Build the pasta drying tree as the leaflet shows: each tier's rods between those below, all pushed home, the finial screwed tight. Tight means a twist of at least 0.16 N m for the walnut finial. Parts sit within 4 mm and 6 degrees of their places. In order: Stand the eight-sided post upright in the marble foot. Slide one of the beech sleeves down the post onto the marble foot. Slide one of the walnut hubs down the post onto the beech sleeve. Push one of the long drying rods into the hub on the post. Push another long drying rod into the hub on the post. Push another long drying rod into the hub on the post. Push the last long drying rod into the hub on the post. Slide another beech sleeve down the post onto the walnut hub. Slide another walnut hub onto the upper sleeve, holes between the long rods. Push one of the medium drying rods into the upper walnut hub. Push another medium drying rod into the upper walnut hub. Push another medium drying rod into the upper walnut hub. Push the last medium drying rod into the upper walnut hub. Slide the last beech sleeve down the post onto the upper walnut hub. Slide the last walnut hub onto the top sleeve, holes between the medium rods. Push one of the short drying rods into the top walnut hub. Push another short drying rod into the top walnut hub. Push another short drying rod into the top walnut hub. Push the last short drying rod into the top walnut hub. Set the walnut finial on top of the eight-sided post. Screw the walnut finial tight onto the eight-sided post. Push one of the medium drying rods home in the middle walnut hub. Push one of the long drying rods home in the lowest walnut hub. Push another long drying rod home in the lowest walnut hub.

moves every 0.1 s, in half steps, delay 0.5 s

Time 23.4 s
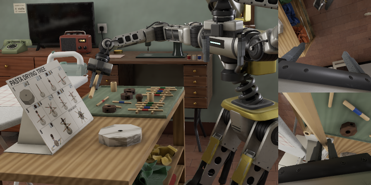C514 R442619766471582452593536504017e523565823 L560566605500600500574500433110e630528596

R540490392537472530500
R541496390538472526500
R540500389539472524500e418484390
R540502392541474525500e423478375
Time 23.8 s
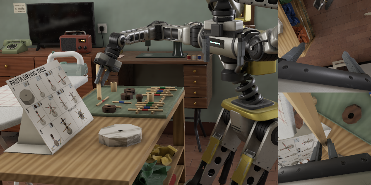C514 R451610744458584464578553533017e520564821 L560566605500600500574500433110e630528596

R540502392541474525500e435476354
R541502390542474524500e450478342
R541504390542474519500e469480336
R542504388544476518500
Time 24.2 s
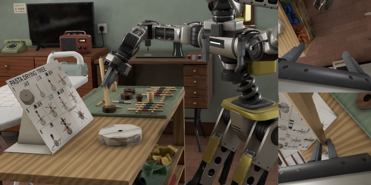C514 R461609717445581479553553566017e501560800 L560566605500600500574500433110e630528596

R543506391544476518500
R542506396544478518500
R538506409539480514500
R529504430529486510500
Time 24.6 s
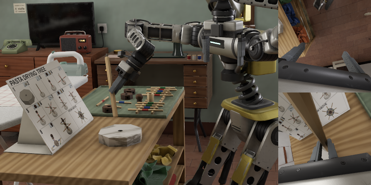C514 R469609694434575492530536588017e490555768 L560566605500600500574500433110e630528597

R518502456517490507500
R508500481
hold
hold
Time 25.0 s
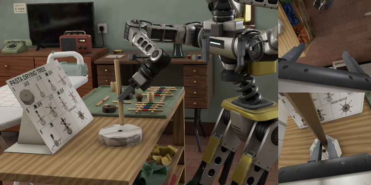C514 R477611675426568503514511598017e492554742 L560566605500600500574500433110e630528597

R488502499500500500500
R478504500
R474504502
R479502503500498500500
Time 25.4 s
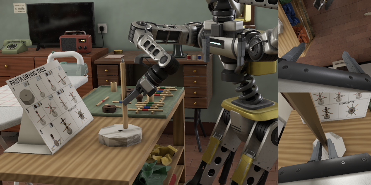C514 R480611667424564506508500600017e497554728 L560566605500600500574500433110e630528597

R487502501
hold
hold
hold
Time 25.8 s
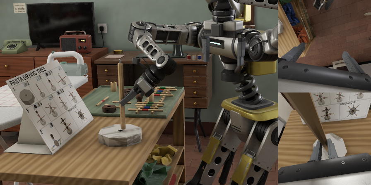C514 R477612667424564506508500600017e497554728 L560566605500600500574500433110e630528597

R500502500
R500506500
R501510498
R501512498
R500512500
R500512500
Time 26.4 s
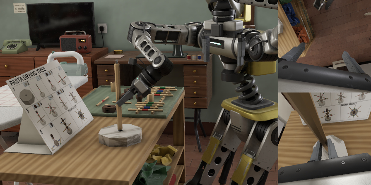C514 R475612667424564506507500600017e496555729 L560566605500600500574500433110e630528597

R501512498498500499500
R501512498
R501512498
R501512498
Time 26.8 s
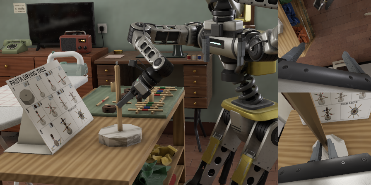C514 R475614667424564506508500600017e496556729 L560566605500600500574500433110e630528597

R501512498e501498498
R500512500
R500512500
R501512498
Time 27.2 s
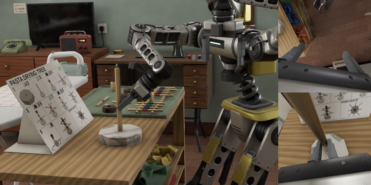C514 R475617667424564506508500600017e496558729 L560566605500600500574500433110e630528597

R501510498
R501506498
hold
hold
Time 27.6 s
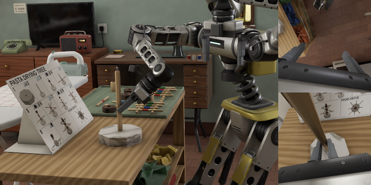C514 R475619667424564506508500600017e496558728 L560566605500600500574500433110e630528597

R500500500500500500500
hold
hold
hold
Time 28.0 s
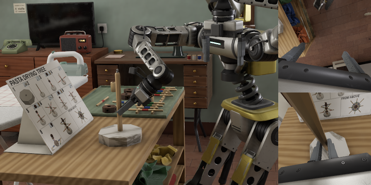C514 R475620667424564506508500600017e496559728 L560566605500600500574500433110e630528597

R500500500500500500515
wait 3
R503498499
R517488500
R531478497
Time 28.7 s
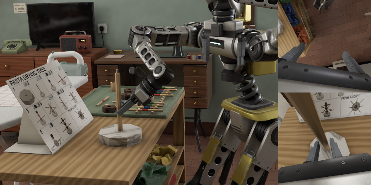C514 R475620667424564506508500600032e496559728 L560566605500600500574500433110e630528597

R538470497
R534472497
R518484498
R506496499
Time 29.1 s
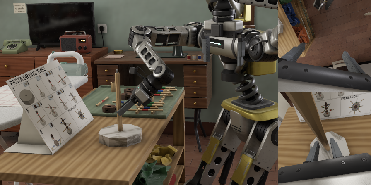C514 R476619667424564506508500600032e497558727 L560566605500600500574500433110e630528597

R500500500
hold
R499500509498502499500
R495502533495508494500
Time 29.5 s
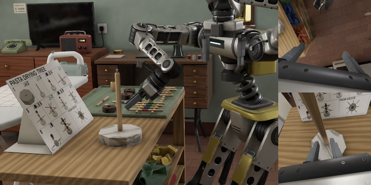C514 R483614666423564506508500600032e498556726 L560566605500600500574500433110e630528597

R491506562491516489500
R487508593490524483500
R484508612488530482500
R481510623488534482500e475500611
R483510627491536482500
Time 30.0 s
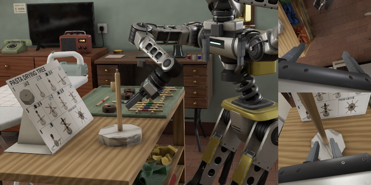C514 R483614668424565506509501600032e497556726 L560566605500600500574500433110e630528597

R483508627491536482500
R483510627491536484500
R483510627493538485500
R485508625497538486500
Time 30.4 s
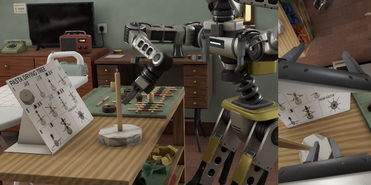C514 R479616692436575515531508595032e490556749 L560566605500600500574500433110e630528596

R483506624499540487500e531500604
R485506625499540487500e539502599
R485506625500540490500e545504594
R483508627501540491517e549506587
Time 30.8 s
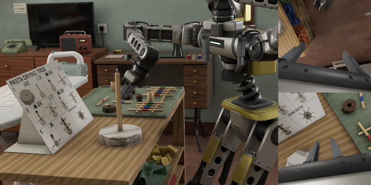C514 R476618719451584525556508583032e491558775 L560566605500600500574500433110e630528596

R483506627504540491500
R485504625506540492500
R485506625509538494500
R483504624511538495500
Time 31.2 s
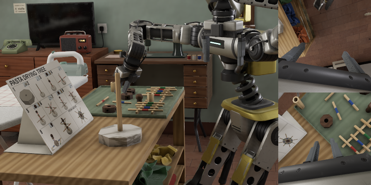C514 R473619742466587534575504565032e496559792 L560566605500600500574500433110e630528597

R485504625511540495500
R485504625512540496500
R485504625514538497500
R483502624516536499500
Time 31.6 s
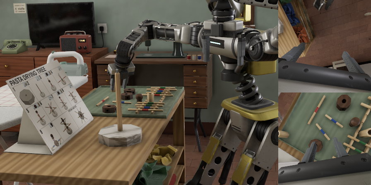C514 R469621769483588544591498541049e507560809 L560566605500600500574500433110e630528596

R483502624517536500500
R483502624519536501500e498498499 Le502500501
R483502624522536503500
R481500620523534501500
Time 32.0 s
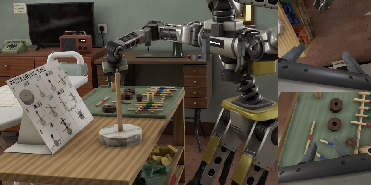C514 R466622796500584554599492512049e515563817 L560566605500600500574500433110e630528596

R483502617523530501500
R483502607522526503500
R487500583519520504500
R489500555515512503500
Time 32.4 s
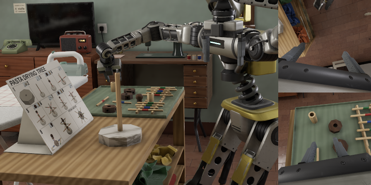C514 R462622827519576562598492480049e517563818 L560566605500600500574500433110e630528597

R490500525
hold
R497498498500500500500
hold
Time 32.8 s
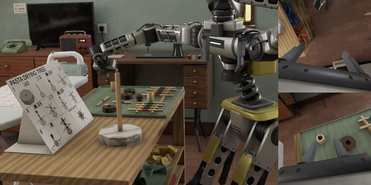C514 R460623848531567567592497461049e513565814 L560566605500600500574500433110e630528597

hold
R503524507
R506548516502498501500
R508558520
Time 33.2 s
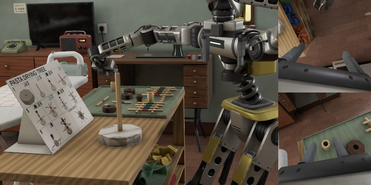C514 R459623853533564569590499457049e509566811 L560566605500600500574500433110e630528597

R506554516
R503544509
R502534504499500502500
R501518503
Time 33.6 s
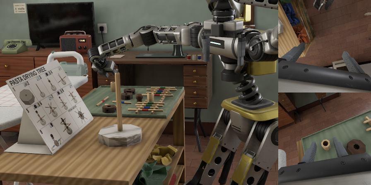C514 R459626854533564569590499457049e509567811 L560566605500600500574500433110e630528597

hold
R500500500
R500500500500500500460
R500500500500500500460
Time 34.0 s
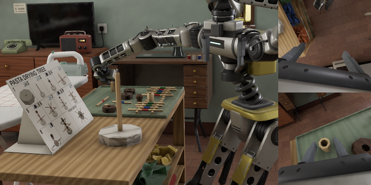C514 R460637857533564570591500458049e508572809 L560566605500600500574500433110e630528597

R500500500500500500468
hold
hold
hold
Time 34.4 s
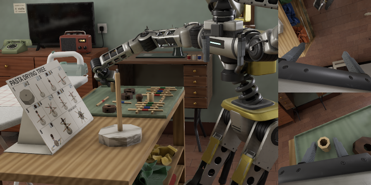C514 R460638857532564569591500458047e507573808 L560566605500600500574500433110e630528597

R501474498
R503448492497498498500
R506440470489490495500
R508446442481482492500
R513454414471472490500
R516462392463464487500
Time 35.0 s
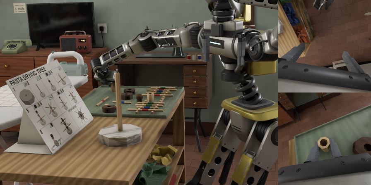C514 R460638857532564569591500458029e507573808 L560566605500600500574500433110e630528597

R518466382461458486500
R518468379462454488500
R519468377462454491500
R519466377464452492500
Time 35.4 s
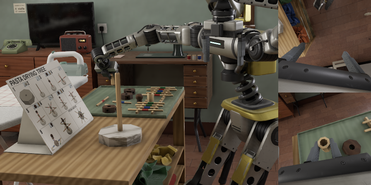C514 R461626848528570566594493467029e514566815 L560566605500600500574500433110e630528597

R519466377467450495500
R519466377471448497500
R516464378471448500500
R517464376472448502500e490484493 Le500500500
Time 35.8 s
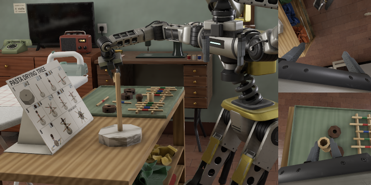C514 R465618823515584551598481502029e522564822 L560566605500600500574500433110e630528597

R517464376473446504500
R515464375477444506500
R517464376479444510500
R518462374481446514500
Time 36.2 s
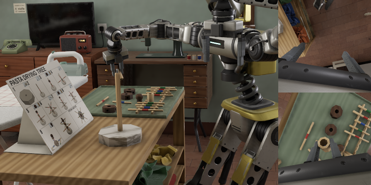C514 R469609794500595532587484546029e524562823 L560566605500600500574500433110e630528597

R518462374481446516500
R515462375483444518500
R515460375486444520500e461470461
R517460376489446524500e462464457
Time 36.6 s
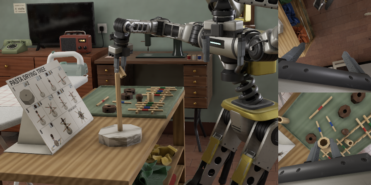C514 R473602771488598515566497575029e522560822 L560566605500600500574500433110e630528597

R517460376489448526500
R517458376491448528500
R517458376494450530500
R519458377496452534500
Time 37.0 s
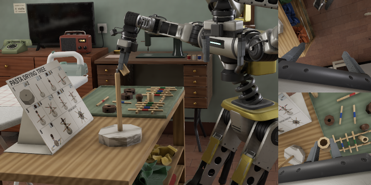C514 R477593742471596493525514596029e512554813 L560566605500600500574500433110e630528597

R519458380497452537500e467466421
R518456382498454538500e472464420
R517456383500458539500e477466414
R517460390500462539500e483470415
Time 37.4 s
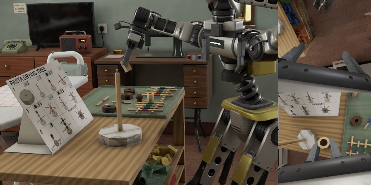C514 R480585719460589477489521597029e506549805 L560566605500600500574500433110e630528597

R513468414500472532500
R509478441501482523500
R503488471501490513500
R500496490
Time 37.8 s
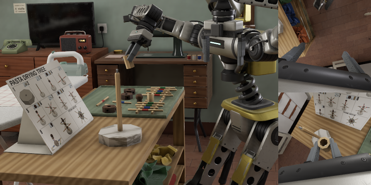C514 R484576693448576460452513587029e498541788 L560566605500600500574500433110e630528597

hold
hold
R482500488
R465500473
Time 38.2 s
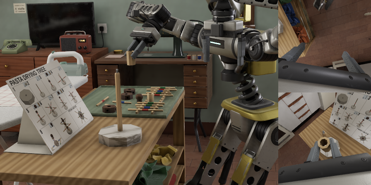C514 R487570677442565451435500576029e495536773 L560566605500600500574500433110e630528597

R454502464
R454502461
R459508467
R471514475e497506483
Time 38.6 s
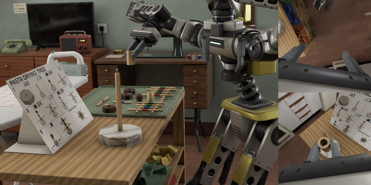C514 R486570676442564450435500576029e495536772 L560566605500600500574500433110e630528597

R485522487
R495526497
R500526500
R502520501
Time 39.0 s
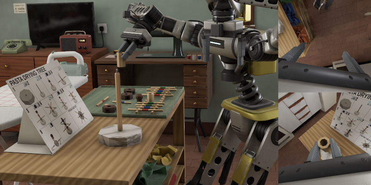C514 R477570668442565451435500576029e494538767 L560566605500600500574500433110e630528597

R502512501
R500504500
hold
hold
